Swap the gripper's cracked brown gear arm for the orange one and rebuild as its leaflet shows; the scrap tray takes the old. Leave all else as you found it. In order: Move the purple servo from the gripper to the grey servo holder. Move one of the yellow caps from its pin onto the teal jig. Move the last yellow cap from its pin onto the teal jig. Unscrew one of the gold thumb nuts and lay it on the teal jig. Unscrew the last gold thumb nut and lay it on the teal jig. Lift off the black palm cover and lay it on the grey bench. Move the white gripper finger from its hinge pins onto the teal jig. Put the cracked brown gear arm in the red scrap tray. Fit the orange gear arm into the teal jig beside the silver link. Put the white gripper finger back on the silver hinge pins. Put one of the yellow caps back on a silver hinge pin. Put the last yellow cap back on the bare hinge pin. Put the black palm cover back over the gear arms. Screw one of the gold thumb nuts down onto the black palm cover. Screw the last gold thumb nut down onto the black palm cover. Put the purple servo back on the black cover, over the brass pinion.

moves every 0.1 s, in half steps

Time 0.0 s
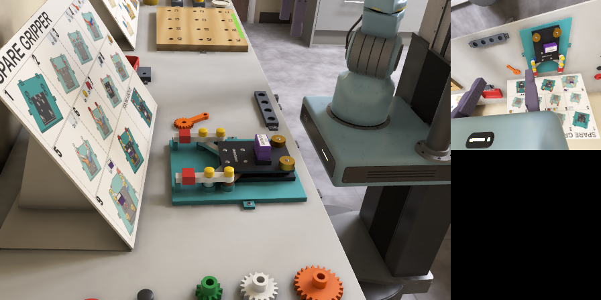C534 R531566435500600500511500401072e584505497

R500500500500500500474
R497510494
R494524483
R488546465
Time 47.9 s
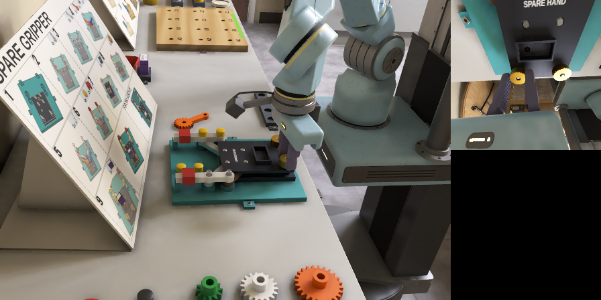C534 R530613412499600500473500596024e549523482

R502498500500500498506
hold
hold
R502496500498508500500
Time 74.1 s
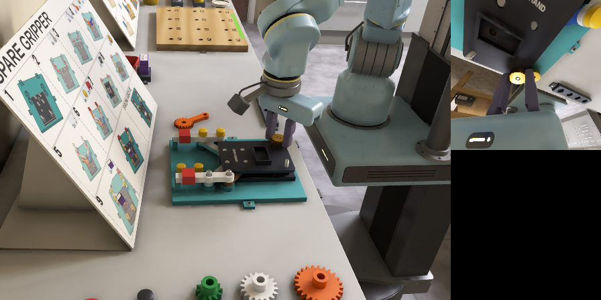C534 R527613428499600500423500564025e579516471

R495500493500410500500
R497500490500396500500
R499500490500392500500
R501500490500394500500
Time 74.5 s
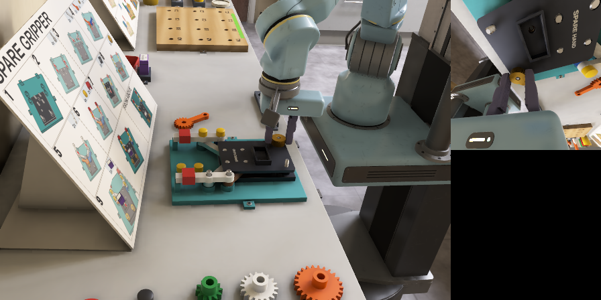C534 R527613426500600500400499492025e575516474

R503500492500392500500
R505500491500392500500
R507500493500394500500
R507500495500394500500
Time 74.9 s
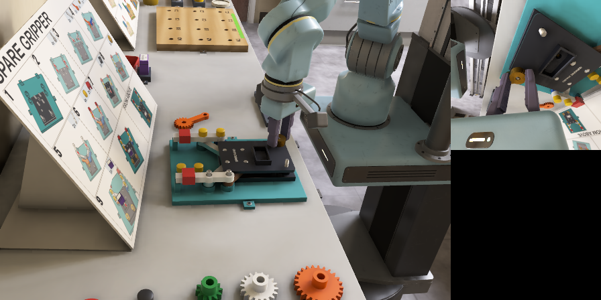C534 R528613424500600500437500422025e570516476

R510502497500392500500
R510502499500394500500
R510502501500394500500
R508502503500392500500
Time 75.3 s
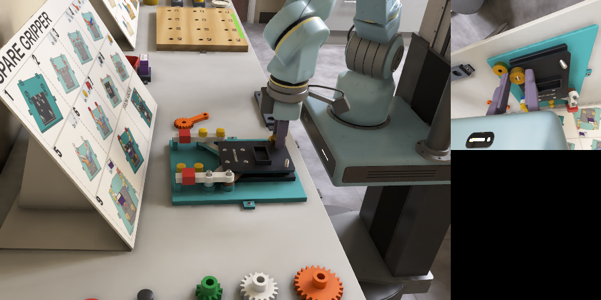C534 R530613423500600500512500401025e566515480

R509502505500392500500
R507502507500392500500
R505502509500394500500
R503500510500392500500
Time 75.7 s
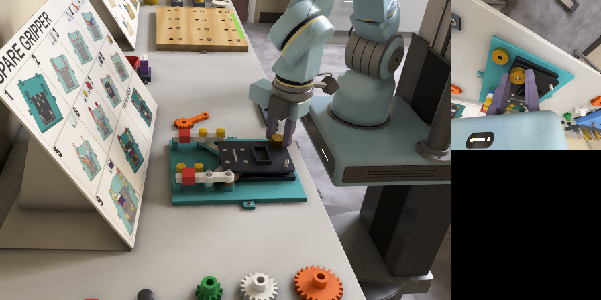C534 R532613425500600500580500439025e563515484

R501500512500392500500
R499500510500394500500
R497500510500394500500
R495500511500394500500
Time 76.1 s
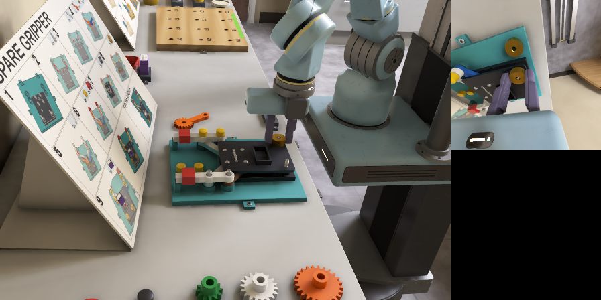C534 R533613427500600500599500515025e559515488

R493500511500392500500
R491500509500394500500
R491500507500394500500
R489500505500392498500
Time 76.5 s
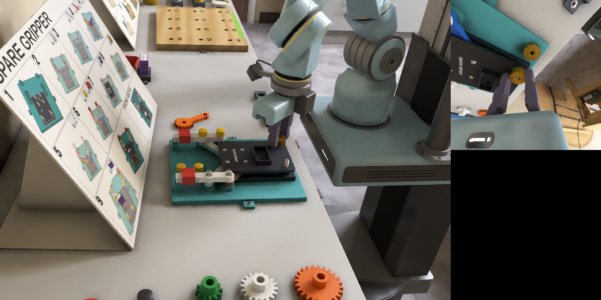C534 R531613429499600500557500582025e554516492

R488500503500392498500
R488500501500404500500
R490500499500422500500
R494500499500448500500
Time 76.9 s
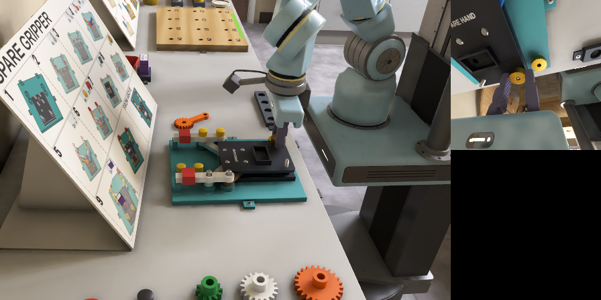C534 R529613429500600500490500599025e548518496

R496500498500476500500
hold
hold
R500500500500502500510
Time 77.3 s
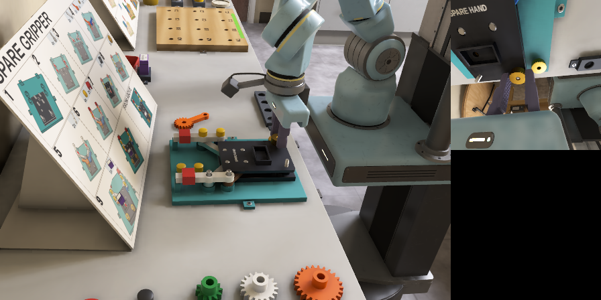C534 R529613429500600500479500598025e547518496

R500500500500502500507
hold
hold
R500500500500504500500
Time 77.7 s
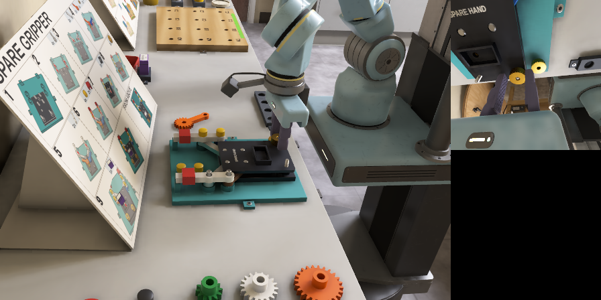C534 R529613430500600500479500598032e547518496

R502500504500526500500
R507500505500552500500
R511500505500578500500
R514500498500598500500
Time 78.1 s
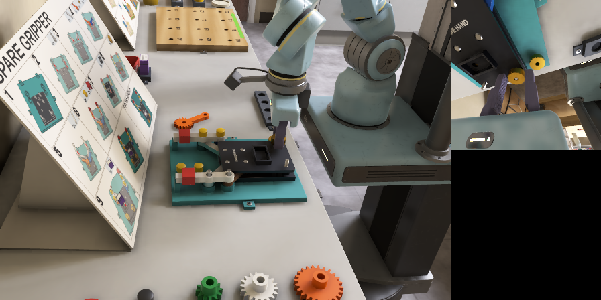C534 R530613430500600500515500599032e550517495

R513500494500606500500
R513500492500606500500
R511500491500608500500
R509500489500606500500
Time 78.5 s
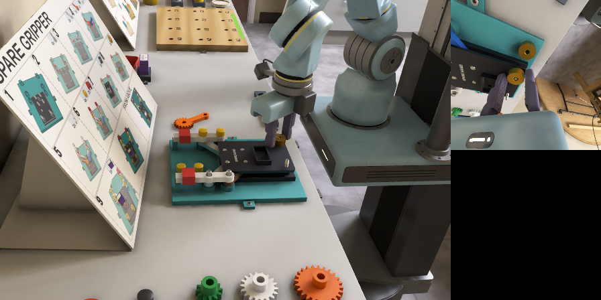C534 R533613429500600500582500558032e557515491

R504500485500606500500
R502500486502606500500
R500500486502606500500
R498500486500606500500
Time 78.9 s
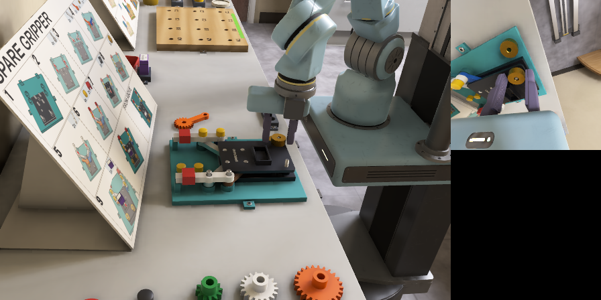C534 R533613426500600500598500481032e561515486

R494500487500606500500
R490500487500606500500
R489500489500606500500
R487500493502608500500
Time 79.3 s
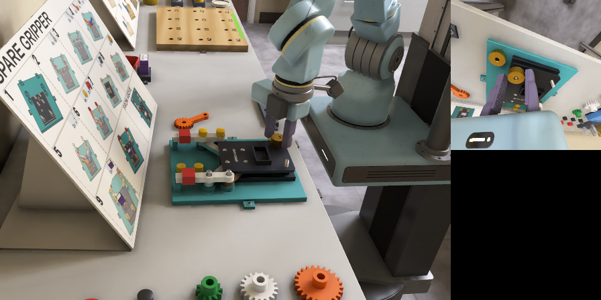C534 R532613423500600499564499423032e565515482

R487500495502608500500
R485500496500608500500
R486500500500606500500
R486500504500606500500
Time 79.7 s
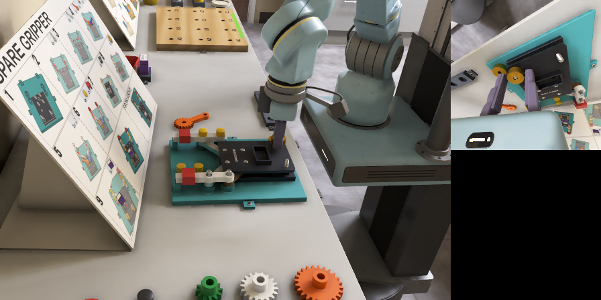C534 R529613423500600500478500402032e568516478

R487500508500608500500
R487500510500606500500
R489500511500606500500
R493500513500604500500
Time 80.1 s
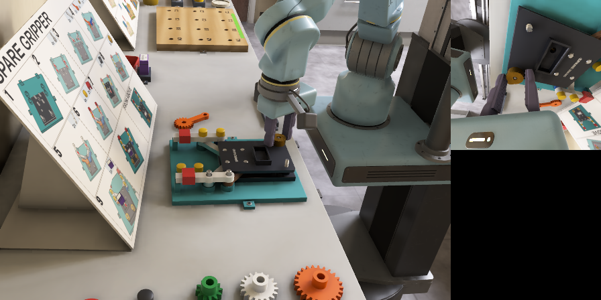C534 R526613424500600499420499441032e571516475

R496500515500606500500
R498500514500608500500
R502500514500606500500
R504500514500602500500
